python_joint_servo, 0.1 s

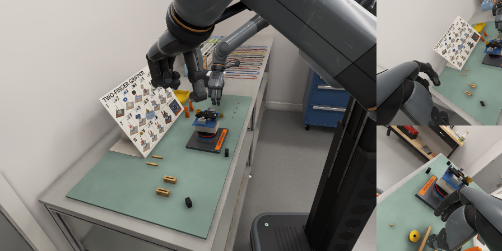R joints -3 83 -27 114 109 -44 -68, 399 -321 109, 2 3 -100, 28 96 3, 37, tips 17 20 124, 26 73 125, 6 73 125, -13 40 67. L joints 13 75 17 122 99 -87 -7, 482 316 463, 0 -1 -100, -70 71 0, 32, tips 17 -13 109, 27 -79 110, 6 -44 75, -13 -40 67. Torso joints 837. Base. Camera 425 713 660, 11 -83 -55, -99 -7 -9
right.servo_j([-0.046, 1.447, -0.471, 1.994, 1.908, -0.763, -1.192])
right.gripper.move(0.037)
right.move_thumb(0.017, 0.020, 0.124)
right.move_index(0.026, 0.073, 0.125)
right.move_middle(0.006, 0.073, 0.125)
right.move_ring(-0.013, 0.040, 0.067)
left.servo_j([0.235, 1.302, 0.305, 2.130, 1.729, -1.514, -0.130])
left.gripper.move(0.032)
left.move_thumb(0.017, -0.013, 0.109)
left.move_index(0.027, -0.079, 0.110)
left.move_middle(0.006, -0.044, 0.075)
left.move_ring(-0.013, -0.040, 0.067)
torso.move(0.837)
base.move(0.000, 0.000, 0.000)

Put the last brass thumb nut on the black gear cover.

right.servo_j([0.011, 1.353, -0.512, 1.899, 1.908, -0.929, -1.395])
right.move_ring(-0.013, 0.041, 0.067)
left.servo_j([0.232, 1.301, 0.307, 2.128, 1.729, -1.515, -0.133])
